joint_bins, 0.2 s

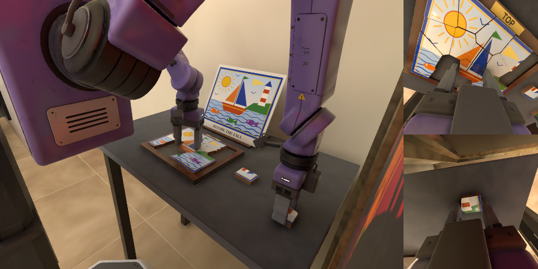R joints 150 29 -28 128 -32 -17 89, 321 -426 821, 0 -1 -100, -100 -4 0, 48. L joints 125 -15 46 101 -38 -47 114, 362 -72 835, 0 0 -100, 33 -94 0, 61. Torso joints 731. Base. Camera -75 -531 1179, 66 60 -44, 68 -73 2

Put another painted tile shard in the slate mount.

130 128 128 128 129 126 128 109 129 129 129 128 129 127 128 184 128 128 128 128
